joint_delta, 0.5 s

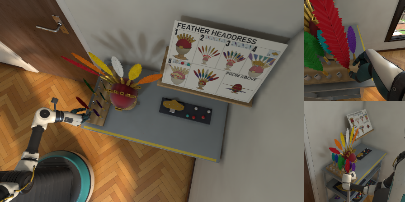R joints 13 4 66 -50 -78 150, 468 -424 94, 54 -39 -75, -58 -81 1, 10, tips 15 29 124, 15 65 125, 7 44 74, -10 40 66, -21 39 59. Torso joints 449. Base. Camera 207 -776 1171, 28 -2 -96, -2 -100 1

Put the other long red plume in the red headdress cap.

R519503460505513509499t500500500i500500500m500500499r500500500l500499500 B500500500
